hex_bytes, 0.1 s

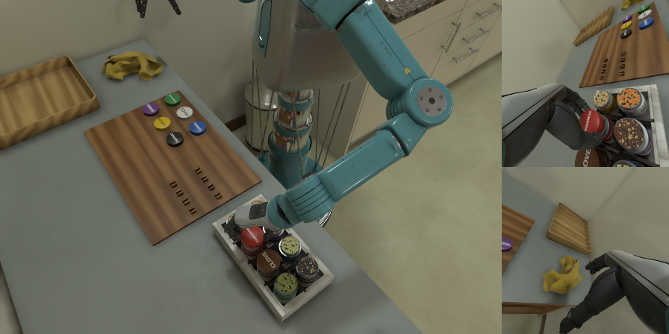R -297 632 1139, 0 100 0, -99 0 -12, 96, tips 15 -12 123, 21 106 124, 4 106 125. L 5 740 387, 0 100 0, 99 0 -16, 45, tips 15 -16 124, 22 -75 125, 4 -76 126. Base. Camera 841, 0 79 62, 100 0 0

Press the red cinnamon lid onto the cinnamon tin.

8008008008008008000008008008008008008008008008008017F483D7FD7CC802B0F7FF7DB7F57FB80C7F480A80C7FA800800800
